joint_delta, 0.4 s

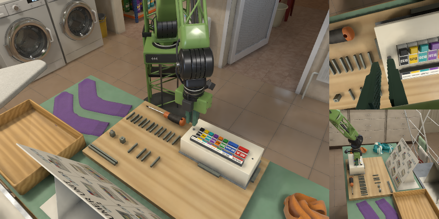R joints -9 36 104 0 39 41, 825 117 119, 0 0 -100, 54 84 0, 13. Torso joints 581. Base. Camera 1437 62 720, -75 -5 -66, -4 100 -3

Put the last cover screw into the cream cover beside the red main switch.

R564488518501495225511 B500500500
